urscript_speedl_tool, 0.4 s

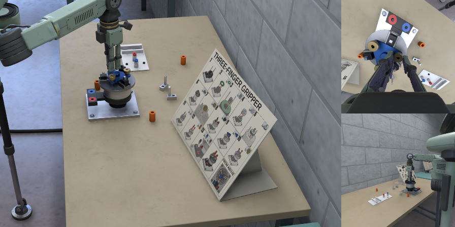R -180 980 1671, 2 100 1, -60 1 80, 23. Base. Camera 1139, 1 58 81, 100 -3 0

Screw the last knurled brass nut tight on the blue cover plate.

speedl(in_tool([0.000, -0.001, 0.000, 0.00, 0.00, 2.16]), a=5)
rq_move(224)
set_base([0.000, -0.001, -0.002])
